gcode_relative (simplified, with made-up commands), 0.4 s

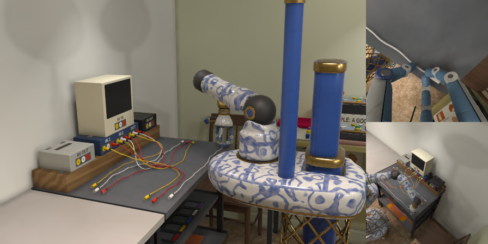R 333 -451 15, -1 17 -99, 5 -98 -17, 16, tips 0 -34 147, 6 1 144, -8 2 144. Base. Camera -211 1329 608, 38 -89 -25, -92 -39 -2

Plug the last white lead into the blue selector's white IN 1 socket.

G91 G1 X5.5 Y10.9 Z36.0 A0.0 B0.0 C2.0 S1.2
